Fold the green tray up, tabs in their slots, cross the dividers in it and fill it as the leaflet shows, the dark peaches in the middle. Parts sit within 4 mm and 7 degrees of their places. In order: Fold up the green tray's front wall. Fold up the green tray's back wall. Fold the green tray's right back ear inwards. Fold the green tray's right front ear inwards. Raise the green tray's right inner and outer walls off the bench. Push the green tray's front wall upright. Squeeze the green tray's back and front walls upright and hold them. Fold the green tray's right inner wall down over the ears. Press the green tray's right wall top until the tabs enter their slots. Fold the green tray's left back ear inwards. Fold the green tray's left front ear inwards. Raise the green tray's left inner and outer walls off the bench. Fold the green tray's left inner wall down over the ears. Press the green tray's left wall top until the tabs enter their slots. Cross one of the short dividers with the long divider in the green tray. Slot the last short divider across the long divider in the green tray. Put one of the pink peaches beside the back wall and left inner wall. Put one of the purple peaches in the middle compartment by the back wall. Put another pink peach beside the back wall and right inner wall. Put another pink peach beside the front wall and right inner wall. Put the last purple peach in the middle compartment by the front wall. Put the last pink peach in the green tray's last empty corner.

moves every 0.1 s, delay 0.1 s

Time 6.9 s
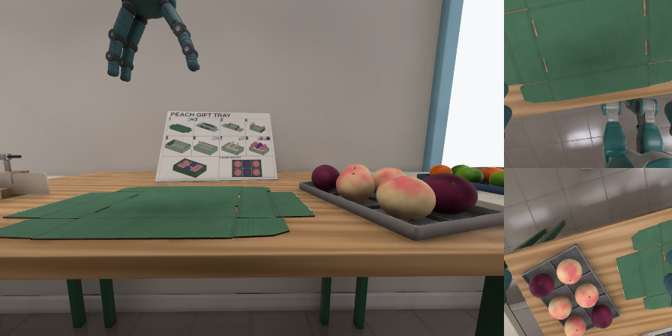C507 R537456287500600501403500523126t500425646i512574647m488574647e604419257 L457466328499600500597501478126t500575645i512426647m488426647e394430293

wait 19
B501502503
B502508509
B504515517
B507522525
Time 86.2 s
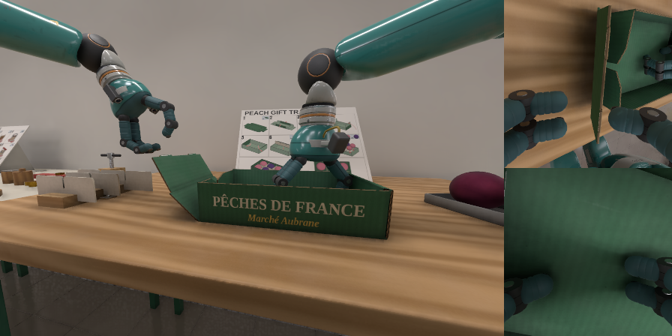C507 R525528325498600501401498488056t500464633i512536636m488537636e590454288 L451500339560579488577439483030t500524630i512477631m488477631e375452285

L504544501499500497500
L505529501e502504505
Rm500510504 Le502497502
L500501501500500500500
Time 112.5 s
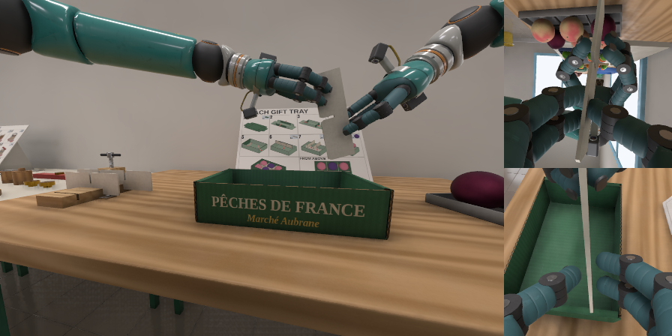C507 R542492331424565508505494600010t500487644i512514646m488514646e622452259 L531477330592534479522500598000t500506642i512492645m488492644e408455314

Rt500501501i500498501m500498501
Rt500504500i500496500m500496500
Rt500505500m500495500
Rt500505500i500495500m500495500
Rt500504500i500496500m500495500
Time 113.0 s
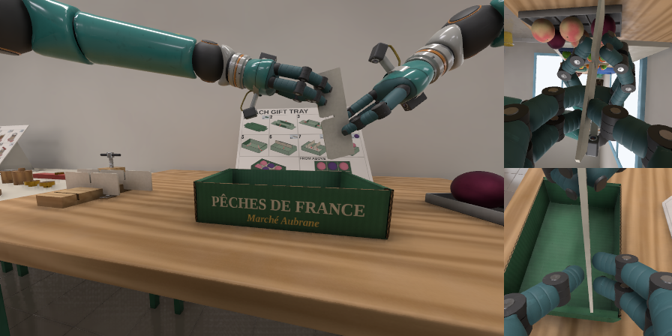C507 R542492331424565508505494600005t500489645i512511646m488511646e622452259 L531477330592534479522500598000t500506642i512492645m488492644e408455314

Rt500505500i500496500m500495500
Rt500501500i500499500m500499500
Rt500510495i500492497m500492496
Rt500520488i500485492m500484491
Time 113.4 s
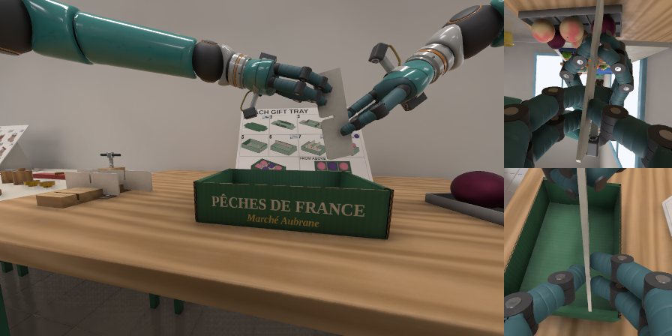C507 R543492331424565508506494600000t500491646i512509647m488508647e622452259 L531477330592534479522500598000t500506642i512492645m488492644e408455314

Rt500526484i500480489m500479489
hold
R500501500i500480490
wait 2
R500500500
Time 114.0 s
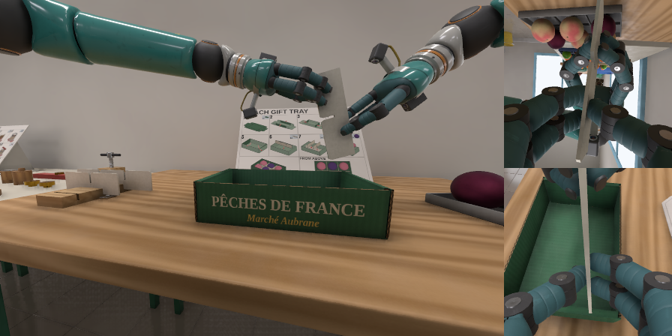C507 R542492331424565508506494600000t500493645i512507646m488507646e622452259 L531477330592534479522500598000t500506642i512492645m488492644e408455314

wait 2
Lt500492496i500510496m500508497
Lt500500501i500501500m500501500
Lt500501500i500499500m500499500
Lt500503500i500497500m500497500
Li500498499
hold
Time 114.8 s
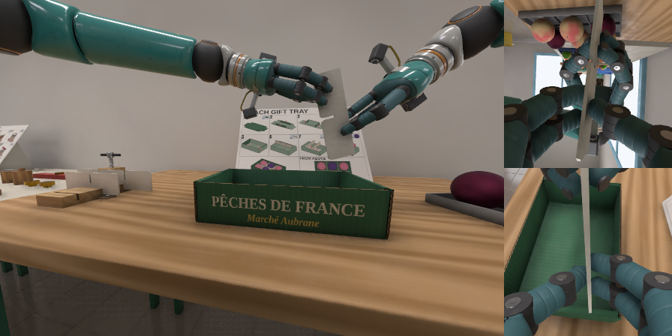C507 R542492331424565508506494600000t500493645i512507646m488507646e622452259 L531477330592534479522500598001t500508643i512490646m488490645e408455314

hold
Lt500503501i500497501m500497501
R506498499502499498500 L489497502t500507502i500494501m500494501
R517495498507497494500 L469491507500500501500t500508502
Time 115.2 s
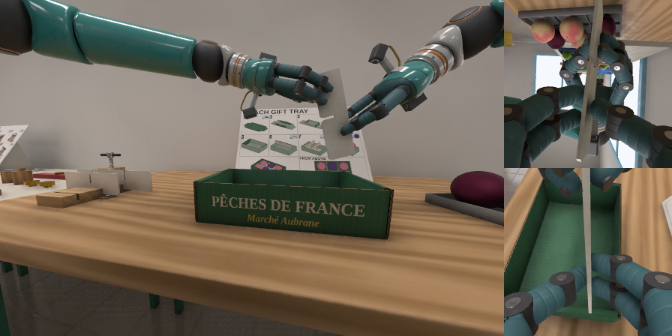C507 R543492331424565508505494600000t500493645i512507646m488507646e622452259 L531477330592534479522500598006t500511643i512488645m488488645e408455314

R520494498512492489500 L454491510501500503500t500506502i500495501m500495501
R515496498514485484500 L450499511502500507500t500504501e473489480
R510497499514481481500 L451505511502501510500
R508498499514480480500 L451507512502501511500
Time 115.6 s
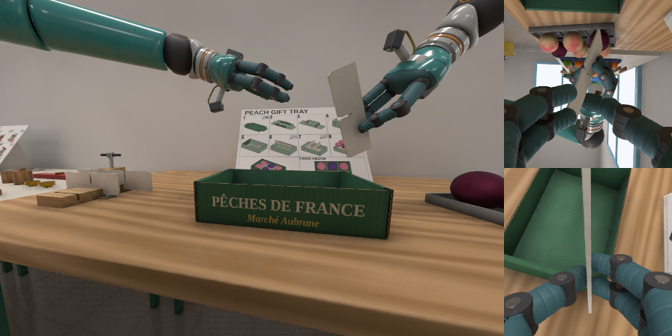C507 R550490330436576510486476596000t500493645i512507646m488507646e622449257 L511475335589541480522500598018t500518645i512483646m488483646e397452307

R506499499514479480500e491487506 L451508512502500511500
R505500498514479480500e492488505 L450507511502500511500
R504501498514480480500e494489502 L451507511502500512500
R503503497514480481500e495490501 L452507511503500512500
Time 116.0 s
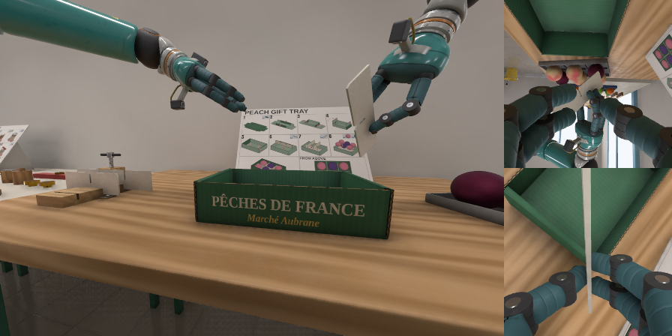C507 R554490330462592512445467576000t500493645i512507646m488507646e618443259 L486479341579558482522500598020t500519645i512482646m488482646e387449298

R503506496514480481500 L451508511503500511500
R503507495514480480500 L451508511502500511500
R502507495514480480500 L451508512502501511500
R502508495514480480500 L452507512502501511500
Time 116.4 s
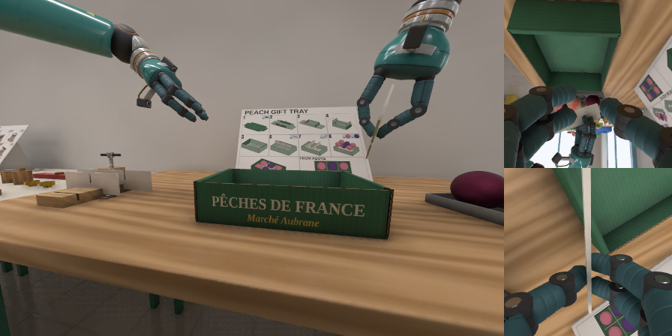C507 R556492328482596523419473551000t500493645i512507646m488507646e617441259 L467482346570569484522500598020t500519645i512482646m488482646e384449294

R502510494514480480500 L452508511502500511500
R501511494514480481500e500496497 L451508511503500511500
R500509495511485486500 L452507511503500511500
R500504497505493493500 L452507511502500512500
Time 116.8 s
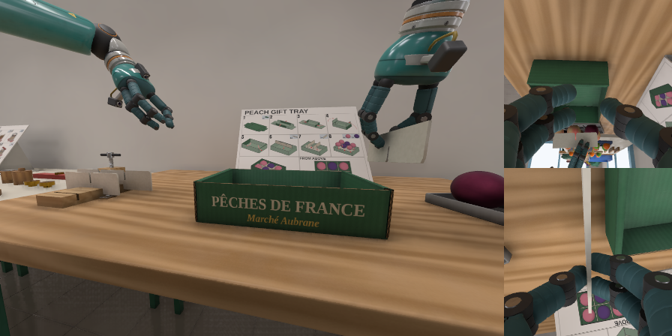C507 R556497326501591542402493518000t500493645i512507646m488507646e617439258 L442486352556582487523499597020t500519645i512482646m488482646e381449290

R500501500 L452508511502500512500e500497499
R500500501500500500500 L452508512503500511500e500497499
L451508512503500511500e500499500
L451508511502500511500
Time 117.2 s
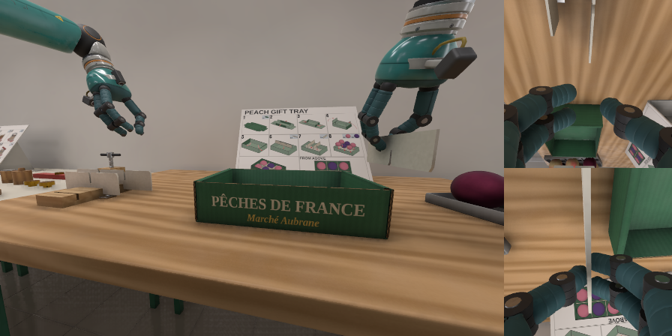C507 R557497326502590543402495517000t500493645i512507646m488507646e617439258 L420490357542590490523500597020t500519645i512482646m488482646e380449290

L452508511502500511500
L452509511503500511500
L453510511503500512500
L455511511502500512500
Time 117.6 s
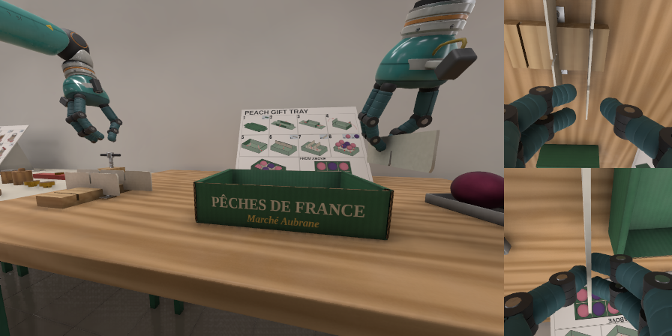C507 R557497326502590543402495517000t500493645i512507646m488507646e617439258 L401494362529596494523500597020t500519645i512482646m488482646e381449291

L464518509502500509500
L475529506502500506500
L485528503
L494513501
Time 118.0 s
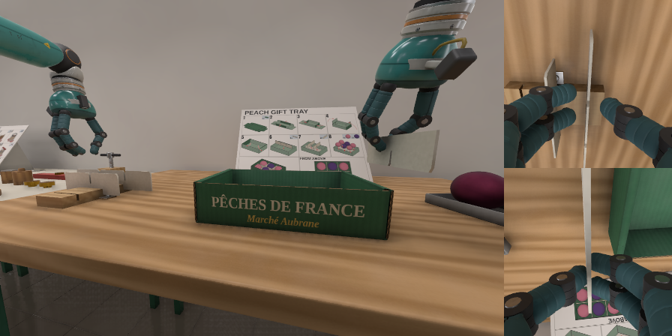C507 R557497326502590543402495517000t500493645i512507646m488507646e617439258 L387503365517598496523500597020t500519645i512482646m488482646e382452293

hold
L501500500
hold
L500505501t500498500i500501500m500502500
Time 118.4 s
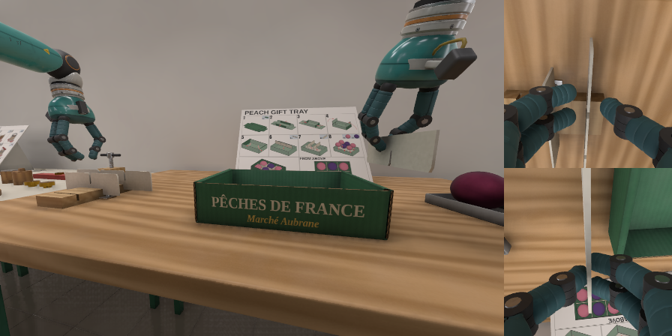C507 R557497326502590543402495517000t500493645i512507646m488507646e617439258 L386505365517598496523500597020t500519645i512482646m488482646e381453293

L501513501t500495499i500503499m500504499
L501520500t500499500i500501500m500501500
L500522500
L500519500t500501500m500499500
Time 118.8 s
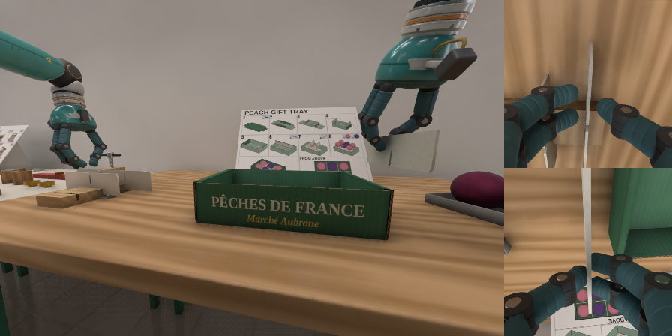C507 R557497326502590543402495517000t500493645i512507646m488507646e617439258 L386513365517598496523500597016t500517645i512484646m488484646e381455293

L501515500t500495498i500503499m500504499
L500509500t500498500i500502500m500503500e501498500
Lt500495499i500504499m500504499e501498501
R500500500 Lt500488495i500510496m500510496
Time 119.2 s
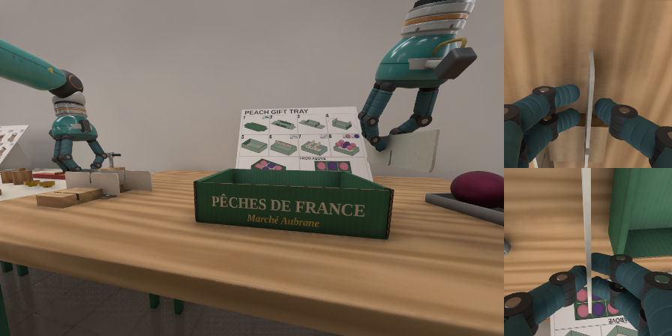C507 R556497326502590543402495517000t500493645i512507646m488507646e617439258 L386517365517598496523500597011t500514644i512485646m488487646e381455293

Lt500499500i500501500m500501500
Lt500495498i500504499m500505499
L500501500t500503502i500497502m500498501
Lt500491497i500506498m500507498
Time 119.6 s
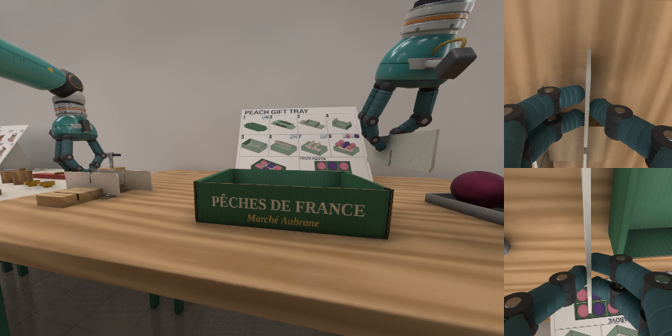C507 R556497326502590543402495517000t500493645i512507646m488507646e617439258 L386517366517598496523500597002t500509643i512490645m488491645e381455293

Lt500483491i500513494m500513494
Lt500479488i500517492m500517492
Lt500481489m500517492
Lt500482490
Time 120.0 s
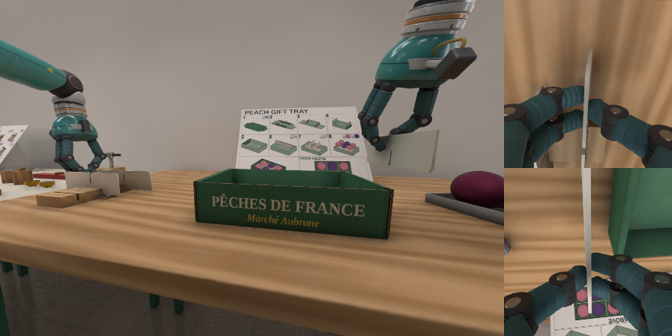C507 R556497326502590543402495517000t500493645i512507646m488507646e617439258 L386517365517598496523500597000t500506642i512492644m488492645e381455293

Li500515494m500517492
hold
L500497500
L500491500
L501479500
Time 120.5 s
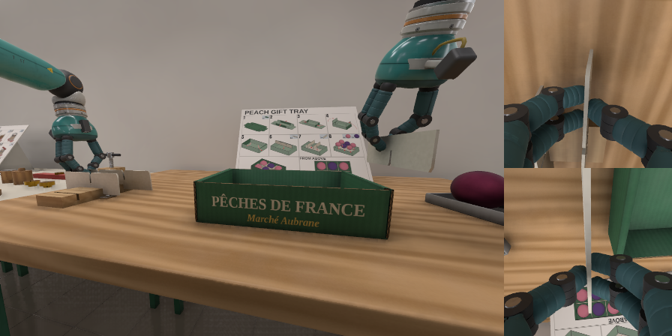C507 R556497326502590543402495517000t500493645i512507646m488507646e617439258 L386517365517598496523500597000t500506642i512492645m488492645e381455293

L503464499
L512462496
L527472491500499501500
L539482488
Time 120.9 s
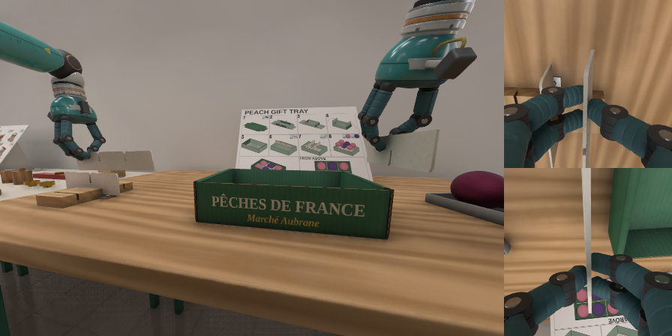C507 R556497326502590543402495517000t500493645i512507646m488507646e617439258 L389504365517598496523499597000t500506642i512492645m488492645e381452292

L545486485500500501500
L547489485499500501500
L548491485e502493499
L549492485500500501500
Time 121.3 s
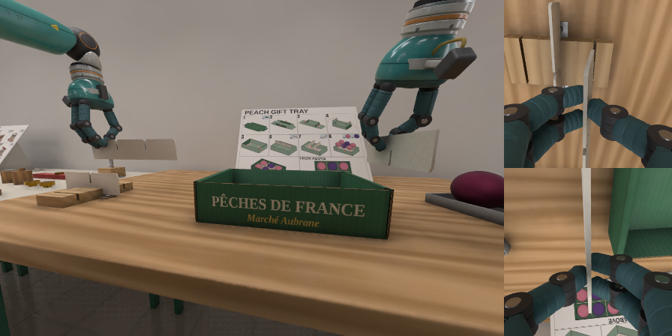C507 R556497326502590543402495517000t500493645i512507646m488507646e617439258 L407497358515599497522500598000t500506642i512492645m488492645e379449288

L548493484
L548495484
L548497485500499500500
L549499485500499501500
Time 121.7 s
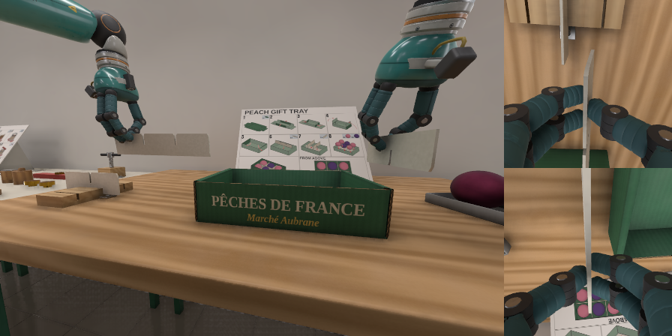C507 R556497326502590543402495517000t500493645i512507646m488507646e617439258 L431494350513599497522500598000t500506642i512492645m488492645e382446291

L550499484e515493514
L549500484e517492515
L548500484500500501500e520493517
L548501484e523493518
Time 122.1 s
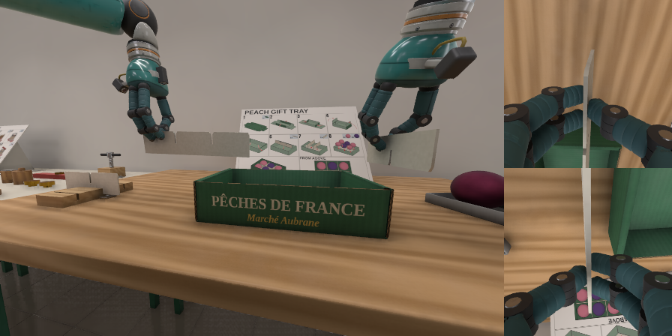C507 R556497326502590543402495517000t500493645i512507646m488507646e617439258 L450493344512599498521500598000t500506642i512492645m488492645e387444296

L550500485500499501500
L549500485
L549500484
L549500484500500500500
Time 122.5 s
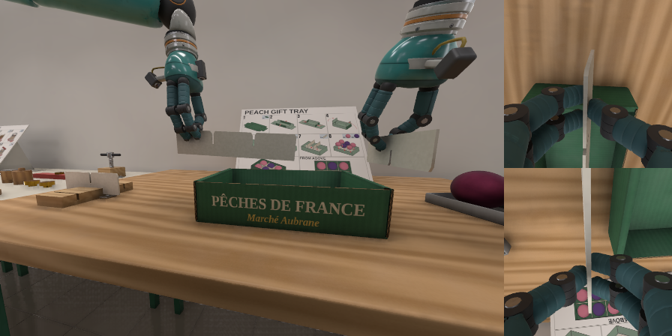C507 R556497326502590543402495517000t500493645i512507646m488507646e617439258 L472494337510599498520500598000t500506642i512492645m488492645e399441304

L549500484500500501500e538491516
L537500488
L517500494i500515492
hold
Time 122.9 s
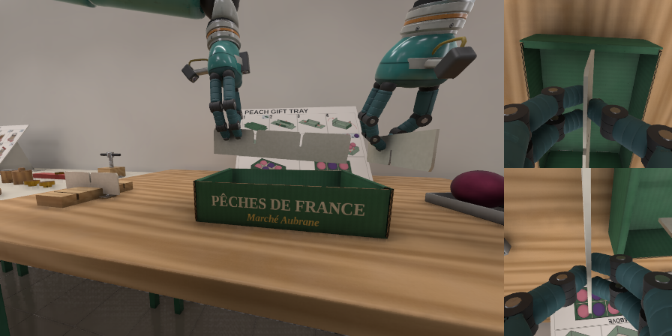C507 R556497326502590543402495517000t500493645i512507646m488507646e617439258 L491494330508600498520500598000t500506642i512492645m488492645e414438311

hold
hold
hold
L501504503494501502500
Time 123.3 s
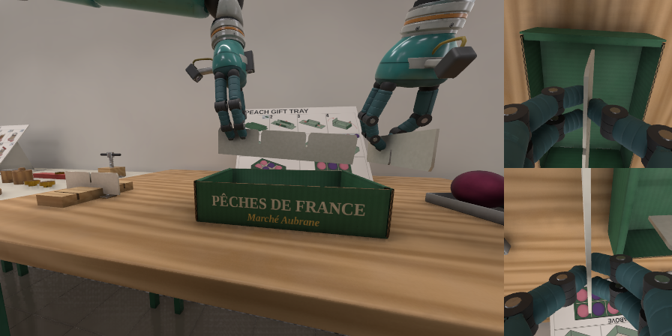C507 R556497326502590543402495517000t500493645i512507646m488507646e617439258 L492494329509600498520500598000t500506642i512492644m488492645e415438311

L502509506489501504500
L502517505491501503500
L501520502
L502516499
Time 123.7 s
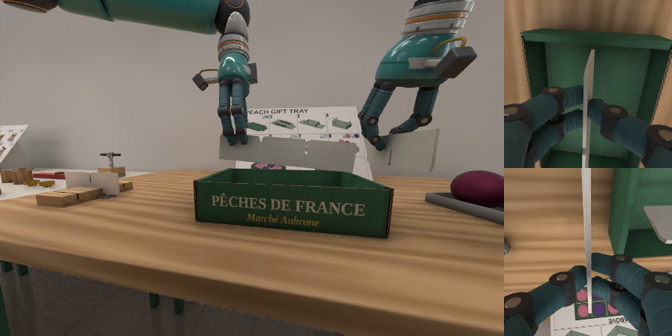C507 R556497326502590543402495517000t500493645i512507646m488507646e617439258 L493498331505599487521512597000t500506642i512492644m488492645e419441314

L504511499501500499500
L501514500500500496500
R497501501 L498519501499500493500
R478502504 L497519501499500495500
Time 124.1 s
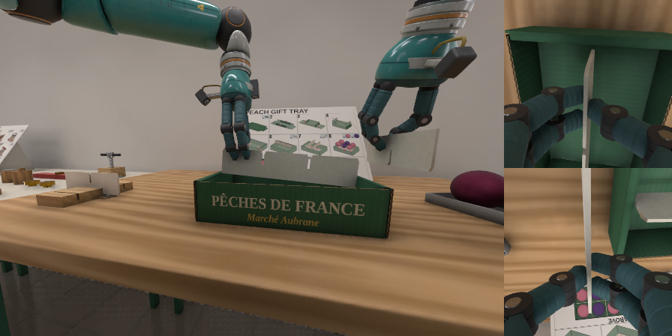C507 R556497326502590543402495517000t500493645i512507646m488507646e617439258 L494504331507599487522511597000t500506642i512492644m488492645e418444315

R459503508 L498518500499500498500
R451505510e464492535 L498518501500500498500
R450505510 L499518501
R451504509500501500500 L499517500
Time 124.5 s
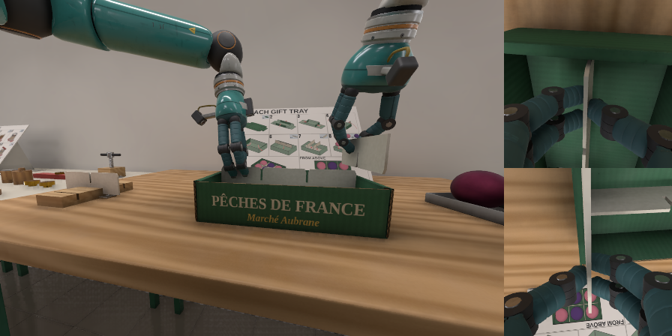C507 R542499329502591542402495517000t500493645i512507646m488507646e607437269 L493513331513598485522511597000t500506642i512492644m488492645e415449315

R454504508 L500515499
R471503505 L500509500
R491501502
hold
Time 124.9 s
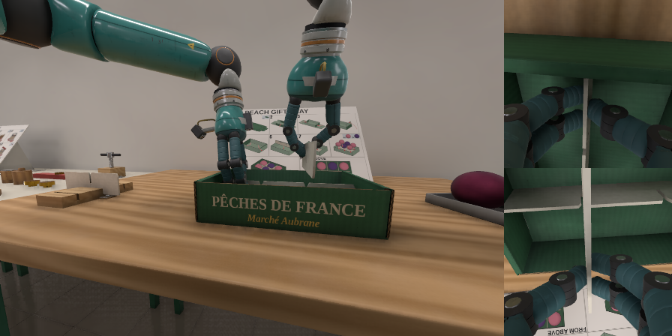C507 R523500332503591542402495518000t500493645i512507646m488507646e592437280 L493518331514598486523511597000t500506642i512492644m488492645e415451316

hold
R500500500
Lt500483491m500517491
R501501500
R502502501500499499500
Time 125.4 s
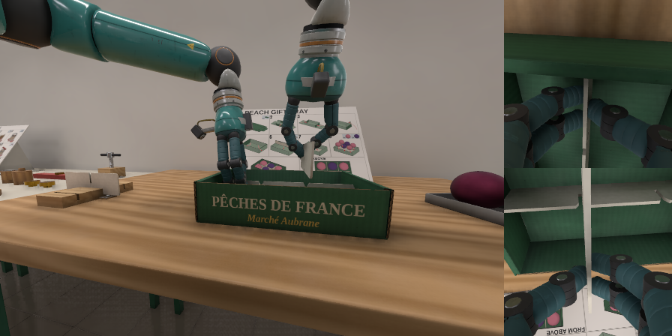C507 R523500332503591542402495518000t500493645i512507646m488507646e592437280 L493518331514598486522511597000t500506642i512492644m488492645e414451316

R502503501503499498500
R500503500508500497500
R499503498508500498500e498496499
R499503495
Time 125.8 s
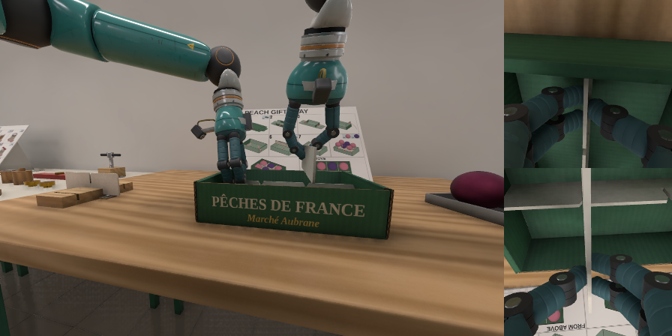C507 R524501332505588548401496517000t500493645i512507646m488507646e592437280 L493518331514598486522511597000t500506642i512492644m488492644e414451316

R500504497498500501500
R501507502492500502500
R501508505492500501500
R501507504496500500500t500523486i500480489m500480489
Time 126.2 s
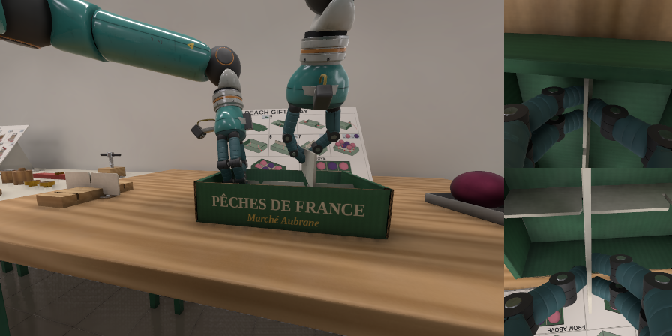C507 R524504332504590544402496517000t500493645i512507646m488507646e592438281 L493518331514598486522511597000t500506642i512492644m488492644e414451316

R501507503
R500509502 L500502500
R500512500
R500517499
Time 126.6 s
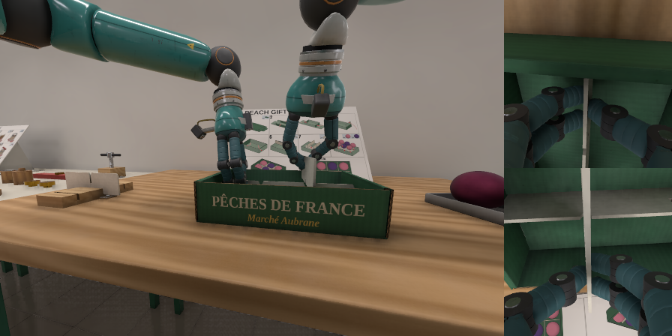C507 R524507333504590543401496517000t500493645i512507646m488507646e592440282 L493518331514598486522511597000t500506642i512492644m488492644e414451316

R500517500
R500511502
R500509503
R500511501501500500500e498503502
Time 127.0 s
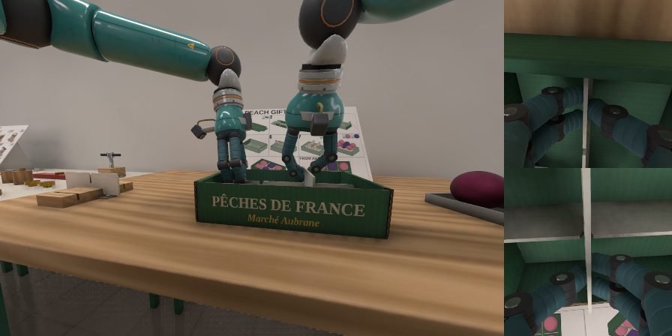C507 R524513332504590542401496517000t500493645i512507646m488507646e591443283 L493518331514598486522511597000t500506642i512492644m488492644e414451316

R500514500502500500500e499503502 Le501496499
R500515499502500500500
R500512499
R500506500501500500500
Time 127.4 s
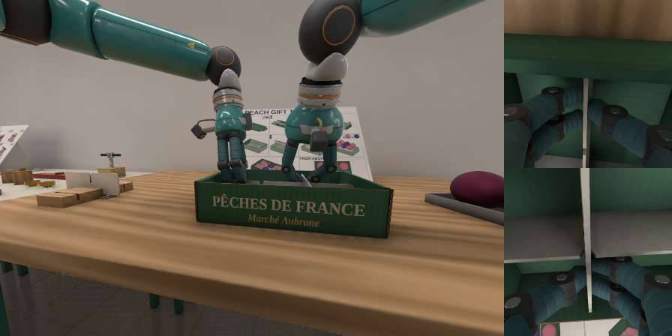C507 R524518332504590544401496517000t500493645i512507646m488507646e591444284 L493518331514598486522511597000t500506642i512492644m488492644e415450316

hold
hold
Rt500518491i500485493m500484493 Lt500487494i500512495m500513494
R501503501t500506497i500495498m500494498 L500501500t500495498i500504498m500505498
Rt500499500i500501500m500501500 Lt500501500i500499500m500499500
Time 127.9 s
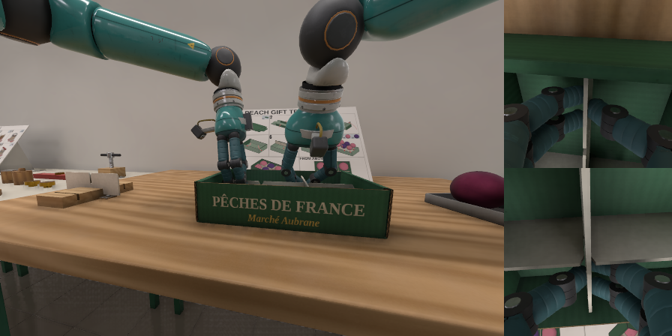C507 R524518332504589546401496516000t500493645i512507646m488507646e591445284 L493518331514598486522511597000t500507643i512492644m488492645e415450316

R501501501t500498500i500502500m500502500 L500499500t500502500i500498500m500498500
R501493501t500497500i500503500m500503500 L500491500t500502500i500498500m500498500
R500482501t500496500i500504500m500504500 L499480501t500499500i500501500m500501500
R500473500t500494500i500505500m500505500 L496468501t500504500i500497500m500497500
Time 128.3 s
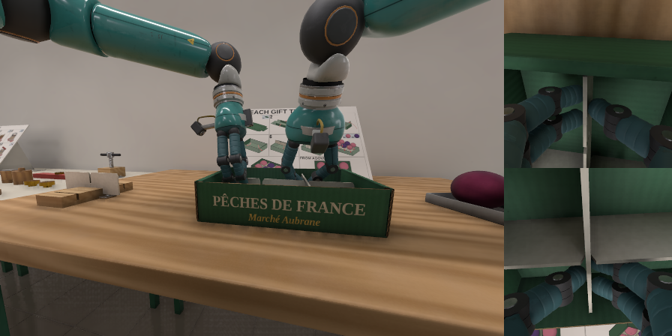C507 R524516332504589545401496516003t500490645i512510646m488510647e591444284 L493516331513598486522511597002t500509643i512490645m488490645e415450315

R500470500 L491463501500500502500
R499470500498502498500m500503500 L477473504502500506500t500507501i500495501m500494501
R499473501496503497500e489482497 L462486507504501510500t500506502i500495501m500495501
R499483501497501497500 L454493508504501512500t500505502i500496501m500495501
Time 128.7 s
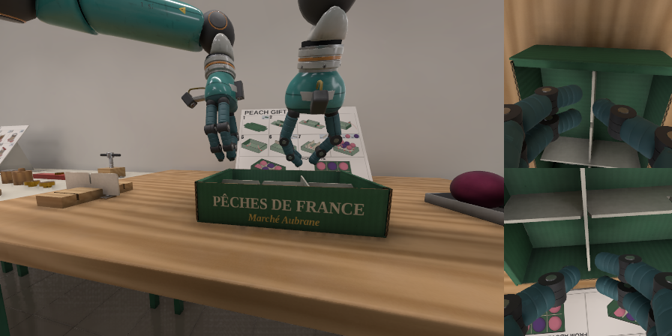C507 R524503332506590543402498519012t500485645i512514646m488514647e591439282 L485503332508599488522510597010t500514643i512487645m488486645e412444313

L452496508504501512500t500504502i500497501
R500500500499500500500 L452496509504501512500t500503501i500498501e481494487
L452496509504501512500
L453496509505501512500i500499500
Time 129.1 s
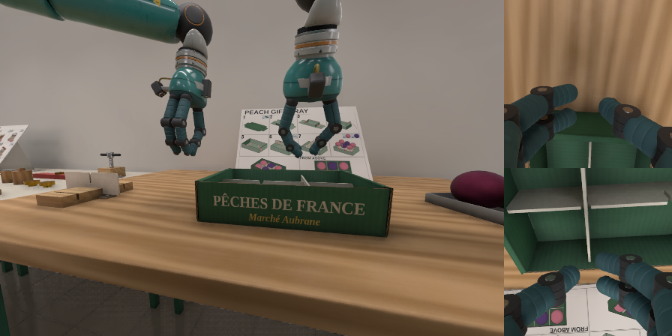C507 R524500332508591541402500519013t500484645i512514646m488515647e589435281 L464500337490599495522508597018t500518645i512483646m488483646e403442307

L453497509505500512500i500499500
L452496509504500512500
L452496509504501512500
L452497508505501512500e484500486
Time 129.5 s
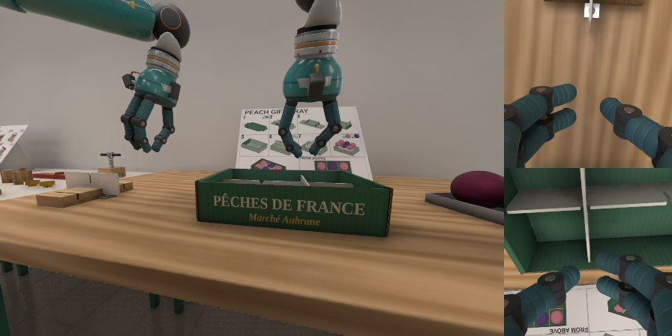C507 R524500332508591541402500519013t500484645i512514646m488515647e589435281 L440498342470596503522504598019t500519645i512482646m488483646e393442300

L453497508505501512500e484501486
L456499508505501512500e486503488
L459505508504500512500e488504490
L470517506503500508500
